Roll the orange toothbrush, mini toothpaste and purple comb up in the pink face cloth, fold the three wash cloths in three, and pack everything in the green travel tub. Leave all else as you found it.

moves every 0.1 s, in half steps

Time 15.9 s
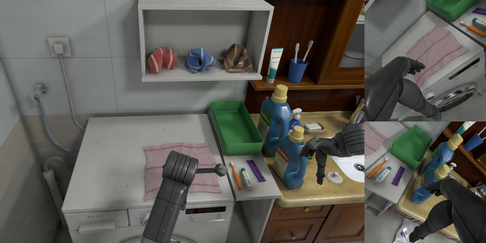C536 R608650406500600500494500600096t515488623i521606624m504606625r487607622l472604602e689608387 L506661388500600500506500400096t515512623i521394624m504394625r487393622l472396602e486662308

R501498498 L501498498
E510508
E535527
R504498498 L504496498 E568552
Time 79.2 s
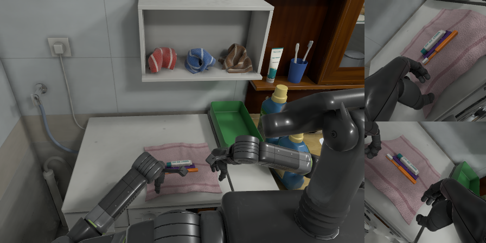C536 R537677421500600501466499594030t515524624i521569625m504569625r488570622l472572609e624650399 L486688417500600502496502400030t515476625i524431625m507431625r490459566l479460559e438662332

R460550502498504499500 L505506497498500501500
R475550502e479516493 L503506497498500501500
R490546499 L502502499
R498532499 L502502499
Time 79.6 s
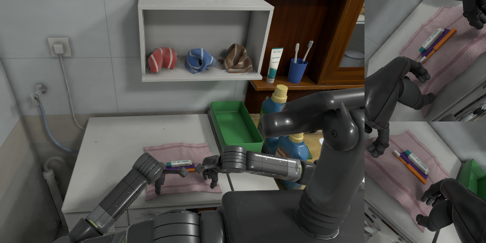C536 R532687421500600500467500594030t515524624i521569625m504569625r488570622l472572609e618654398 L486690416500600501496501400030t515476625i524431625m507431625r490459566l479460559e439663332

R502520499
hold
L501498498
L501498498498500499500
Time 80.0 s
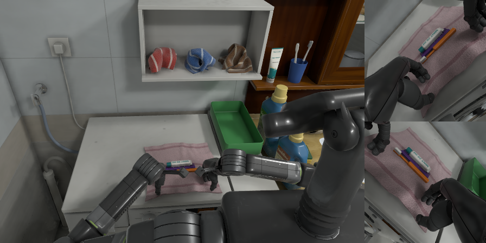C536 R532689422500600500467500594030t515524624i521569625m504569625r488570622l472572609e619655397 L486690416500600500496500400030t515476625i524431625m507431625r490459566l479460559e439663331

hold
hold
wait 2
L504496499
L507496498
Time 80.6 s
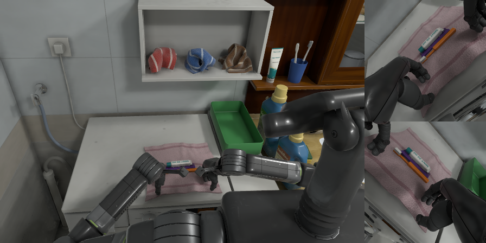C536 R532689422500600500467500594030t515524624i521569625m504569625r488570622l472572609e619655397 L486690416500600500496500400030t515476625i524431625m507431625r490459566l479460559e439663332

hold
L502498499
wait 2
R502502499 L502502501
R502506499 L502506501
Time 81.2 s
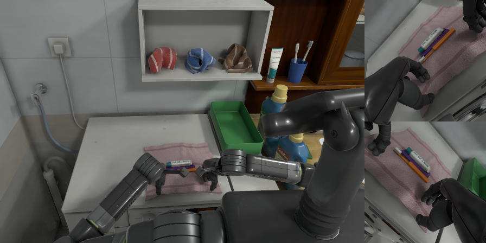C536 R532689422500600500467500594030t515524624i521569625m504569625r488570622l472572609e619655397 L487690416500600500496500400030t515476625i524431625m507431625r490459566l479460559e439663332

R502508499 L502508501
R502508499 L502506501
R502508499 L502506501
R502506501 L502508501
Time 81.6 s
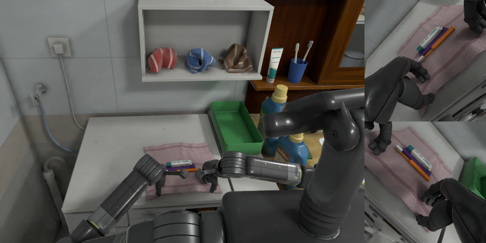C536 R532692421500600500467500594030t515524624i521569625m504569625r488570622l472572609e619656396 L487692416500600500496500400030t515476625i524431625m507431625r490459566l479460559e439664332

R502504501
hold
Lt501499500
Rt501500500
Rt501503500i500498500m500497500r500497500l500497500 Lt501495500i500502501m500502501
Rt500505500i500496500m500495500r500495500l500495500 Lt500493500i500504501m500504501
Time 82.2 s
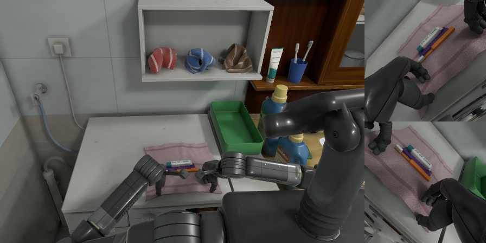C536 R532692421500600500467500594028t515525624i521568625m504568625r488569622l472571609e619656396 L487692416500600500495500400028t515475625i524432626m507432625r490459566l479460559e439664332

Rt500505500r500495500l500495500 L502506501500500500500i500505500
R499500502t500505500i500496500m500495500r500495500l500495500 Lt500494500i500507500m500505500
R499500502502500501500t500505500i500496500m500495500r500495500l500495500 L502506499500500500500t500495500i500507500m500506500
Ri500496500m500495500r500495500l500495500 L502506501t500495500i500506500
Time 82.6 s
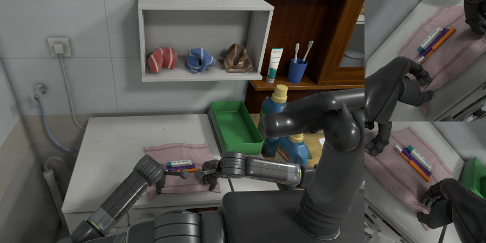C536 R532692422500600501467499594016t515531624i521563625m504562625r488562622l472564609e619656396 L487692417500600501495501400015t515468625i524439626m507438625r490459566l479460559e439664331

R502500501t500505500i500496500m500495500r500495500l500495500 Lt500494500i500507499m500505500
R501500502t500505500i500496500m500495500r500495500l500495500 L502506501500500500500t500494500i500507500m500506500
Rt500505500i500496500m500495500r500495500l500495500 Lt501494500i500507500
R501500502502500501500t500505500i500496500m500495500r500494500l500494500 L502506501t501493500i500506500m500505500
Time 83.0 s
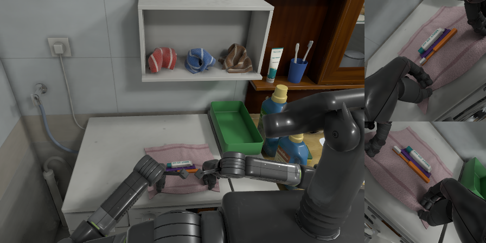C536 R532692422500600501467499594007t515536625i521559625m504557626r488556622l472558609e619656396 L487692417500600502495502400004t514464625i524446626m507444626r490459566l479460559e439664331

R501502502t500505499i500495500m500494499r500494500l501494500 L502506501500500500500t501493499i500508498m500506499
R501502502t500506499i500495500m500494499r500494500l501494500 Lm500506499
R501502502t500506499i500495500m500494499r500494500l501494500 L502508501t500496498m499506499
R501502502501500502500t500501500i500494500m500494500 Li499503499m499507499
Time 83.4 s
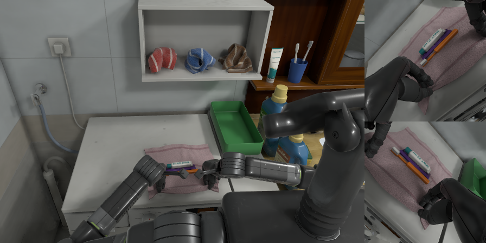C536 R531692423499600502467498594003t515536625i521556626m504553626r487549622l473551610e619656396 L487692418500600503495503400001t515464626i525449626m507448626r490459566l479460559e439664331

Ri500493499m500494499 L502508501500500500500t501491498i498504499m499503499
R502502501500500500500t500502499i500492498m500494499 Lt502482494i497507497m499506496r500500498l500500498
Rt500511497m500497498 Lt503474491i496511496m499508495r500500497
Rt501520494i499491496m501495497 Lt503472489i496512495m499511494l501500497
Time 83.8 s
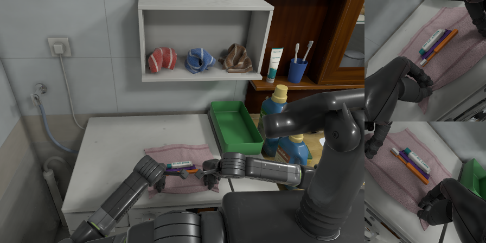C536 R531692423499600503467497594002t515535625i522552626m503551626r487548622l473549609e619657396 L487692418501600503495503400000t515463625i525449626m506448625r490459563l478460558e439664331

Rt502527490i498487495m501493496 Lr500500497
Rt502527489i498486494 Lr500500497l501499498
Ll500500498
Lr500500497l500500498
L502506501l500500498
R501498502t502526490 L502502501r500499497l500499498
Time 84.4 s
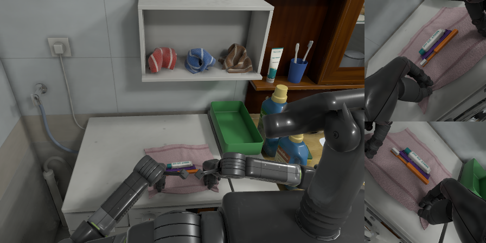C536 R531692423499600503467497594001t515537625i521553626m504551626r487547622l473549609e619657396 L487692418501600503495503400000t515463625i525449626m506449625r491460559l479460554e440664331

R501492504498500499500 L501496502498500501500l500499498
R500482506496500501500m501492496 L501486504496500501500l500499498
R500474506494500500500 L500476508494500498500r499499498
R501470511492500500500 L499470510492500498500
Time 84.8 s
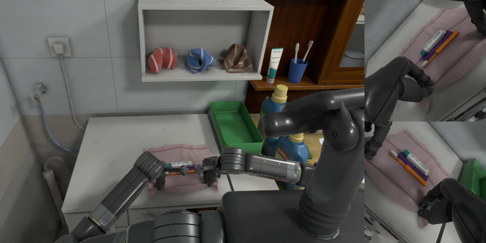C536 R531689424499600500467500594001t515537625i521553626m504552627r487547622l473549609e619655397 L487689419501600500496500400000t515462625i525449626m506449625r490459557l478459552e440664334

R500470515488500499500 L501470513488500499500r499499499l500499499
R500474516486500498500 L500472516486500498500r500499499
R499474518486500498500 L499474520486500498500
R500478523486500498500 L498478522486500498500
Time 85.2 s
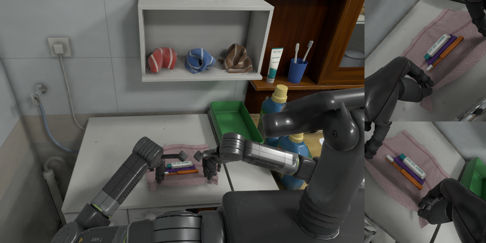C536 R531683427500600490467509594001t515537625i521553626m504552627r487547622l473549609e616651399 L486684422502600491496491401000t515463625i525449626m506449625r490457556l478458551e441662343

R500480525484500498500e484474512 L498480524484500500500
R499482527482500497500 L499482527482500499500
R499486529482500497500 L499484529482500497500
R499488529482500497500 L499488529482500497500
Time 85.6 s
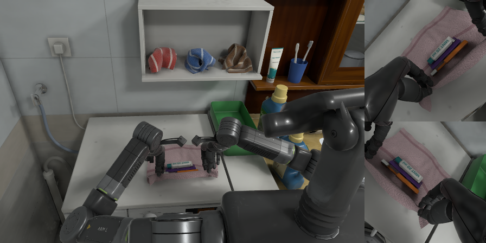C536 R530680433502597478467522592001t515536625i521553626m504552627r487547622l473549609e612646401 L486681427504597478495478403000t515463625i525449626m506449625r490457556l478458551e445660354

R497488526484500498500 L497488526484500498500
R499488518488500499500 L499490518488500499500
R501494511494500500500 L501492511494500500500
R501496502
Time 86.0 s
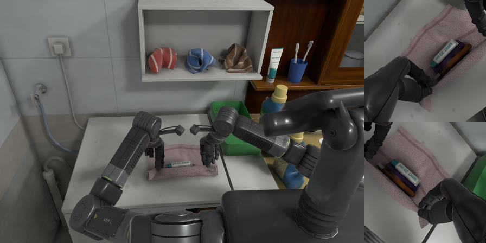C536 R530678437504595469467531589001t515536625i521553626m504551627r487547622l473549609e609643402 L485679432505595469495469405000t515463625i525450626m506449625r490457556l478458551e448658361

R502496499500500500500
L501498496500500500500
hold
hold
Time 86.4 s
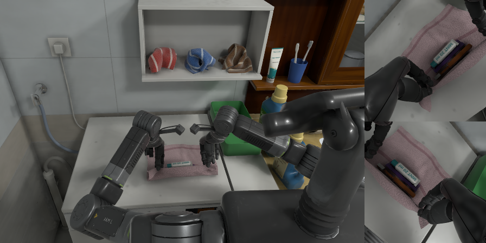C536 R530678437504595469467531589001t515536625i521553626m504551627r487547622l473549609e608643402 L485679432505595469495469405000t515463625i525450626m506449625r490457556l478458551e448658361

hold
L502496499
R502498499 L502496501
R501500502498500499500 L501498504498500499500
R499500510496500499500 L500500508496500499500
R499500518492500500500 L500502516494500500500
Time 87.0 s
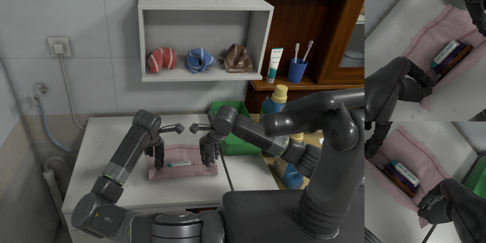C536 R529678438504594467467532589001t515536625i521553626m504551627r487547622l473549609e607643402 L485679433505594467495467406000t515463625i525450626m506449625r490457556l478458551e449658362

R500504525490500499500 L498504524490500499500
R499506527490500499500e476480504 L499504527490500499500
R497506526490500499500e476474504 L499504527490500499500
R497504526490500499500e474472504 L497504526490500499500
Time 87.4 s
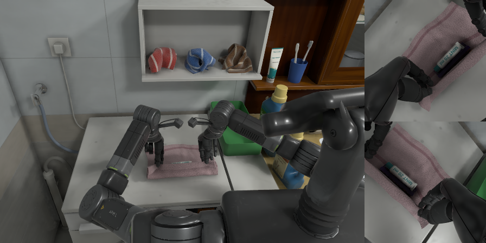C536 R529680443505591460468539586001t515536625i521552626m504551627r487547622l473549609e603639403 L484680438506592460495460408000t515463625i525450626m506449625r490457556l478458551e453656368

R498506524492500500500e468474504 L497506526490500499500
R500510525494500498500e471478501 L498510522494500500500
R500512523494500498500e469480498 L501512521496500499500
R499514520494500498500e467482493 L499514520496500499500
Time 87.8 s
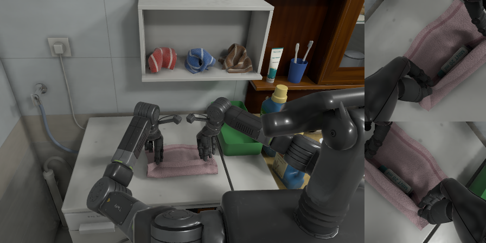C536 R528682449506589454468545583001t515536625i521552626m504551627r487547622l473549609e597634403 L483683443507589455494455411000t515463625i525450626m506449625r490457556l478458551e457654373

R499514520496500501500e464482495 L498512522496500499500
R499514520496500501500e459482491 L498514522496500501500
R501514519496500499500e454482488 L501514519496500501500
R501508513e459482491 L500508515496500501500
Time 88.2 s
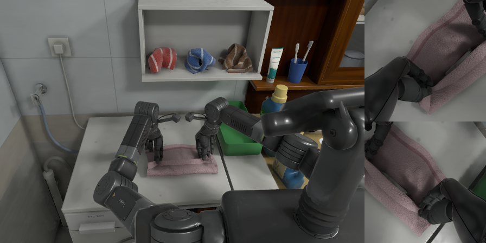C536 R527686453506587451468548581001t515536625i521552626m504551627r487547622l473549609e589630401 L483686448507587451494452413000t515463625i525450626m506449625r490457556l478458551e461652377

R502504509500500500500 L500504508
L501500502
hold
hold
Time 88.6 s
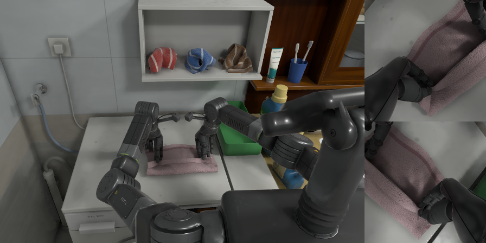C536 R527686455506587451468549581001t515536625i521552626m504551627r487547622l473549609e586629401 L483687450507587450494451413000t515463625i525450626m506449625r490457556l478458551e462651378

hold
hold
hold
hold
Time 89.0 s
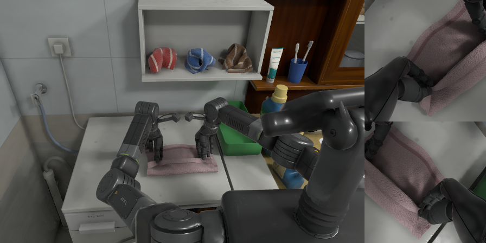C536 R527687455506587451468549581001t515536625i521552626m504551627r487547622l473549609e586629401 L483687450507587450494451413000t515463625i525450626m506449625r490457556l478458551e462651378

R503498495
hold
hold
hold
Rt502523491i499490495m501495496r500502500l499502500 Lt503477491i497508496m500506495r500500501l501501501
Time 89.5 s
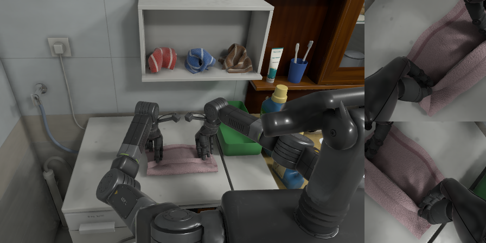C536 R527687455506587451468549581001t515536625i521552626m504551627r487547622l473549609e586629401 L483687450507587450494451413000t515463625i525450626m506449625r490457556l478458551e462651378

R502496499502500501500t501508496i500502499m500504498r499511501l497510501 L500498500502500499500t501492496i499497499m500496498r500500503l500501501
R502496501506500502500t500494499i500514501m500513499r500515500l499518500e509496504 L501498502506500500500t501507499i499486500m500486500r500502508l501503505
R502498501506500502500t500488499i500515500r500516500e514496504 L502498501508500502500t500513500m500484501r500502506l500502505
R504498501506500502500t499485500i500514499m500514499r501509499e513496505 L502496501506500502500t500516500i499484499m500485501r500501504
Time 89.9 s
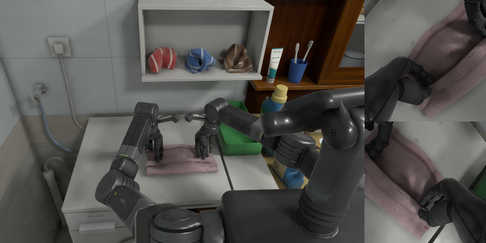C536 R527687455506588453468546583014t515533624i521563626m504562625r487561622l471564610e588629402 L482687450507588453494454412013t515466624i524439626m506438625r490459562l479461555e461652377

R502498501506500502500t500491500i500506499m500508500r500508500l501507499e512496503 L502498501506500502500t500509500i500491500m500493501r500500502
R502496501508500500500t500497500m500504500l501504500e511496505 L501498502506500500500i500496500m500499500r500500502l500500502
R502498501508500500500i500499500e510496503 L501498502506500500500r500500502
L502498501506500502500r500500502
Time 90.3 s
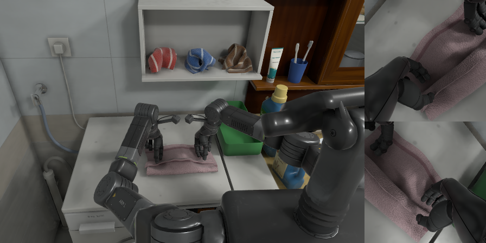C536 R527687456505590457468542585029t515525624i521569625m504569625r487568622l472570609e591628403 L482687451507590457494457410029t515475624i524431625m506431625r490459564l478461557e460653376

R502498501504500501500 L502498501506500502500l501500502
L502498499
hold
R503498497
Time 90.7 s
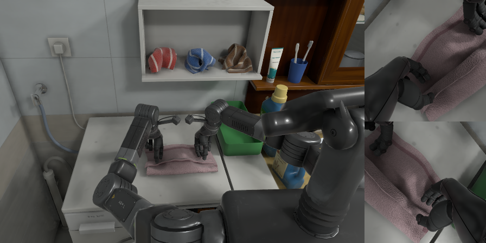C536 R527687456505591459468540586028t515525624i521568625m504569625r487569622l473571609e592628403 L482688451506591459494460409029t515475624i524432625m506432625r490459566l479461559e460653376

hold
R503496497 Lt500503500i500497500m500497500
R503490497502500501500 L502492499t500508500i500491500m500491500
R502480499506500502500 L502488499504500501500t500514500i500486500m500486500
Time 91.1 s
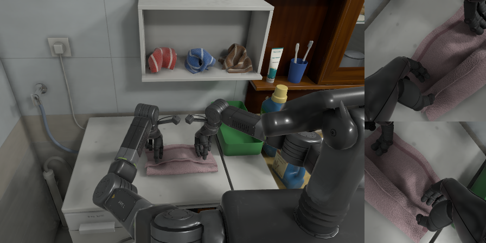C536 R527686456505592460468539586028t515525624i521568625m504569625r487569622l473571609e593628403 L482687451506591459494460409038t515480624i524426625m506426625r490459566l479461559e460653376

R504466499510500503500 L502478499506500502500t500517500i500483500m500483500
R509456496514500504500 L502472499508500502500t500519500i500482500m500482500
R519456490515496504500 L507468498510500501500
R529464485517490506500 L512470495512500501500
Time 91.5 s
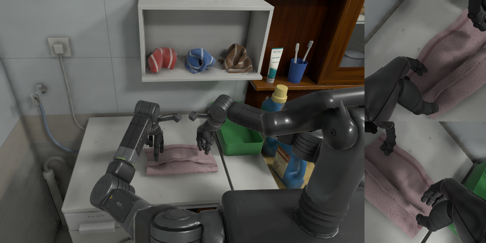C536 R529678456503595470465529589028t515525624i521568625m504569625r487569622l473571609e602625406 L483682452505594466495466406078t515500624i524407626m506407625r490459566l479461559e458653375

R541476478516486508500 L515472491514498502500
R548486473518482509500e594502504 L515476489514496504500
R553492470518480509500e596504498 L519482489514494504500
R553492470516480510500e591508491 L524484486514494502500
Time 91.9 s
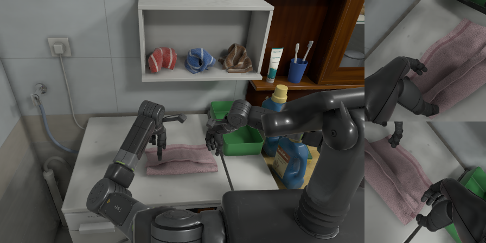C536 R539676451500599483452515586028t515525624i521568625m504569625r487569622l473571609e621625407 L486678450504597476499476403080t515501624i524406626m506406625r490459566l479461559e456655372

R553492470516480510500e591508484 L527486484514494502500
R553492470518480511500 L527488484514494502500
R553494470518482509500 L529492485514494504500
R555494471516482508500 L529490485515494504500
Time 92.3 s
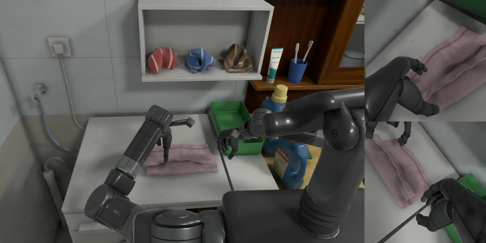C536 R550675446494600496440500580028t515525624i521568625m504569625r487569622l473571609e640628403 L492676448503599486503486401080t515501624i524406626m506406625r490459566l479461559e455658369

R553494470516480510500 L529490483515496504500
R555494471518480511500 L527490482514494502500
R555494471518480509500 L527490482514494502500
R553494470516482508500 L529492485514494504500
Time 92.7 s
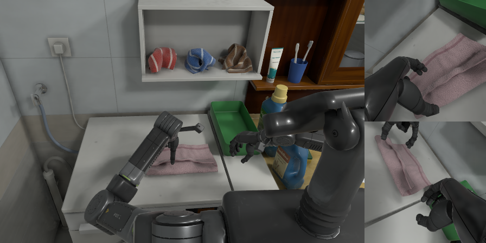C536 R561674441487599508429485569028t515525624i521568625m504569625r487569622l473571609e657630395 L497674445501600497508497400080t515501624i524406626m506406625r490459566l479461559e455660366

R548494473514482508500 L526492486514496504500e501506496
R543494476514484508500 L522492487510496503500e499504496
R531496483511488507500 L515494489508496500500
R519498489505494503500 L510496492
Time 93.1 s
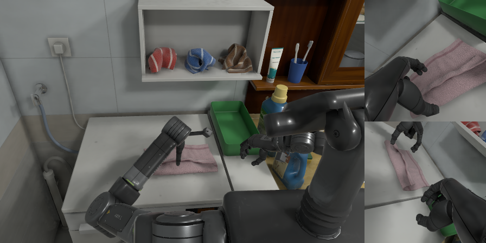C536 R569673437480597515424475560028t515525624i521568625m504569625r487569622l473571609e669631386 L502673443500600505511504401080t515501624i524406626m506406625r490459566l479461559e456662365

L503498497502500501500
hold
R499498498500500500500
R501496498
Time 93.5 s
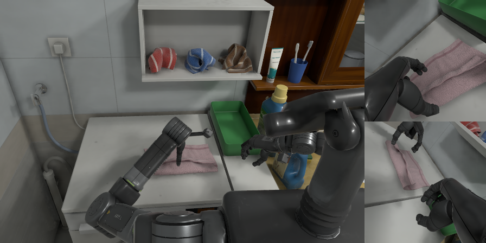C536 R569673437480597515424475560028t515525624i521568625m504569625r487569622l473571609e670631385 L502673443500600505511505401080t515501624i524406626m506406625r490459566l479461559e456662365

hold
hold
R500498500
R498498501 L499498496
hold
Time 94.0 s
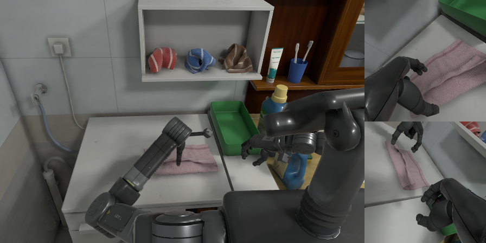C536 R569673437480597515424475560028t515525624i521568625m504569625r487569622l473571609e670631385 L502673443499600505511505401080t515501624i524406626m506406625r490459566l479461559e456662365

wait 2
Li500499500
Lt500502500i499496500m500498500r500500503l500501501
Lt500506500i498493500m499494500r499500525l501503513
Lt500510499i498492499m498490500r496473551l499491538
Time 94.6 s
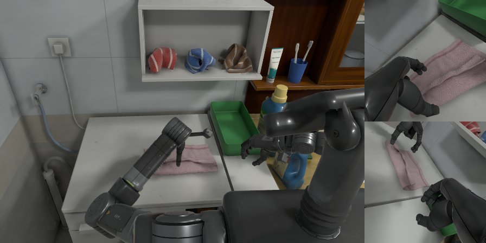C536 R569673437480597515424475560028t515525624i521568625m504569625r487569622l473571609e670631385 L502673443500600505511505401086t515503624i523402626m506404625r490461571l479462562e456662365

Lt500509499i498494499m498490500r497445552l495459547
Li499495499r498440532l491438532
Lr500458508l494447508
Lr501480498l498472495
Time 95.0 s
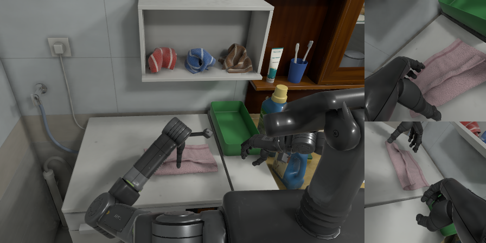C536 R569673437480597515424475560028t515525624i521568625m504569625r487569622l473571609e670631385 L502673443500600505511505401096t515512623i521394624m504394625r487402624l472409608e456662365

Lr500491498l501489496
L502500501t500493502i500505501m500505500r500501499l500498499
L504506501502498501500i500505501
L508516500504498501500t500494501i500504500r500505500
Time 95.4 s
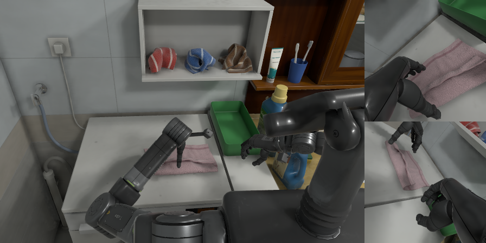C536 R569673437480597515424475560028t515525624i521568625m504569625r487569622l473571609e670631385 L502674443499600505511505401093t515508624i521401626m504398625r487398622l473402606e456662365

L512524501506498500500t500496501i500496499m500499500
L514528504508498500500t500491501i500498499m500501500
L514530504508498502500t500501500i500497499m500502500
L512532501506498502500t500495501i500499500
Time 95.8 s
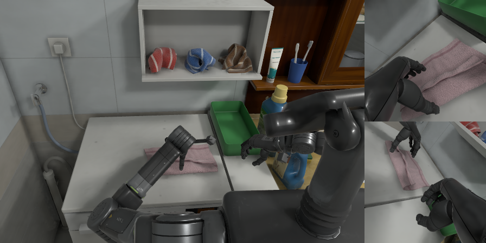C536 R569673437480597515424475560028t515525624i521568625m504569625r487569622l473571609e670631385 L505680444499599510512510401086t515501625i521401626m504399625r487400622l473404606e458666363

L508530500506498500500t500505499i500499499
L506532500
L504532499502500501500
L502530499502500501500
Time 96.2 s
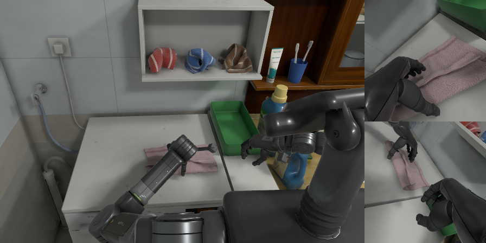C536 R569673437480597515424475560028t515525624i521568625m504569625r487569622l473571609e670631385 L506687445498599513513513402090t515505625i521401625m504400625r487400622l473404606e459669360

L501522498
L501512498502500501500
L501504498
hold
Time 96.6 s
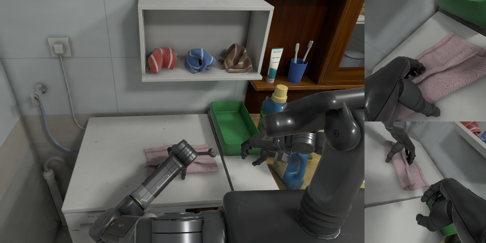C536 R569673437480597515424475560028t515525624i521568625m504569625r487569622l473571609e670631385 L506691445498599514513514402090t515506625i521400625m504400625r487400622l473404606e459671359

hold
hold
Lt500495500i500506500m500505500r500505500l500506502
Lt500489500i500512500m500511500r500511500l500511503
L499498498502500501500t500489500i500512500m500512500r500512500l500513502
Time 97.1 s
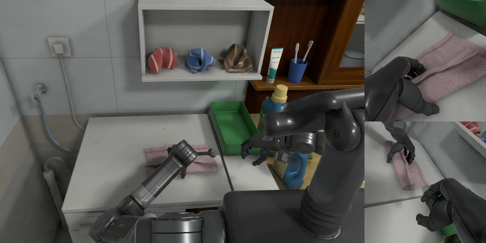C536 R569673437480597515424475560028t515525624i521568625m504569625r487569622l473571609e670631385 L506691445498599514513514402075t515499625i521409625m504408625r487407622l473414610e459671359

L499498496504500501500t500490500i500512500m500512500r500512500l499510500
L501498496504500501500t500490500i500512500m500512500r500512500
L501498498504500501500t500490500i500512500m500512500r500512500l499507499
L501498498t500490500i500512500m500512500r500512500l500504500
